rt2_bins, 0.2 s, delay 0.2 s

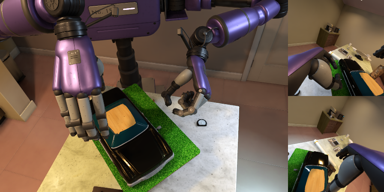R 845 10 382, 0 2 -100, 99 11 0, 168, tips 26 -19 216, 37 182 218, 7 183 219, -22 184 213, -49 181 180. L 754 249 228, 43 -74 -51, -85 -52 3, 10, tips 29 -56 196, 33 -108 198, 8 -76 130, -17 -71 116, -38 -68 104. Camera 1324 197 971, -66 -6 -75, 2 100 -9

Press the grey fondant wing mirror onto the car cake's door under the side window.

0 138 98 111 135 128 147 0 128 128 128 128 128 128 128 128 128 128 128 128 128 128 128 129 126 124 150 143 128 240 128 128 128 128 128 128 128 128 128 128 128 128 128 128 128
